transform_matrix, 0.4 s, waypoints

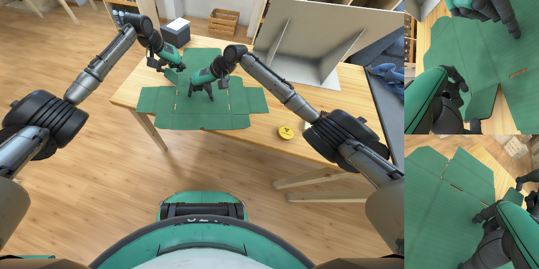R 572 7 15, 2 1 -100, 21 98 2, 61, tips 14 -6 125, 14 95 127, 6 45 63, -10 43 56, -22 41 51. L 686 141 45, 24 31 -92, -31 92 23, 29, tips 15 -17 107, 16 -79 108, 6 -44 75, -10 -40 66, -21 -39 59. Base. Head 0 50. Camera 169 0 458, 45 0 -89, 0 -100 0
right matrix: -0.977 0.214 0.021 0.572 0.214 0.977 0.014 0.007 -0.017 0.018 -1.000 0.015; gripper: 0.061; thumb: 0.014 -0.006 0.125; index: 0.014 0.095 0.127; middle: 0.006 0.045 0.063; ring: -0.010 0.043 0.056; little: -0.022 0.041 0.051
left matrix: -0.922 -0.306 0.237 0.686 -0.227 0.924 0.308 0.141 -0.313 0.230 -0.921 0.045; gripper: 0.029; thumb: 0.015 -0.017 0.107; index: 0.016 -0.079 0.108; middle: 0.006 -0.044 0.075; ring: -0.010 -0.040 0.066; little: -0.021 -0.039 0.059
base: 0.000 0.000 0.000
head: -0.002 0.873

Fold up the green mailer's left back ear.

right matrix: -0.977 0.214 0.005 0.571 0.214 0.977 -0.001 0.004 -0.005 0.000 -1.000 -0.007; gripper: 0.046; thumb: 0.015 0.004 0.127; index: 0.015 0.088 0.128; ring: -0.010 0.042 0.056; little: -0.021 0.041 0.051
left matrix: -0.923 -0.305 0.234 0.689 -0.228 0.924 0.306 0.140 -0.309 0.230 -0.923 0.042; gripper: 0.032; thumb: 0.016 -0.015 0.107; index: 0.015 -0.079 0.108
head: 0.001 0.873
